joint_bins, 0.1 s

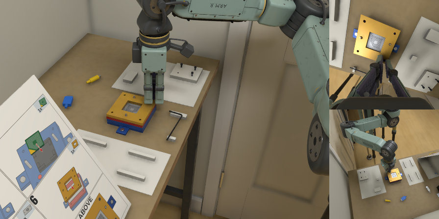R joints 92 97 -74 116 -76 101 -161, 577 -234 47, 0 0 -100, 11 -99 0, 5. Torso joints 546. Base. Camera 494 461 594, 6 -76 -64, -99 -10 3

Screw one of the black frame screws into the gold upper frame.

128 129 127 128 129 127 139 0 128 128 128 128
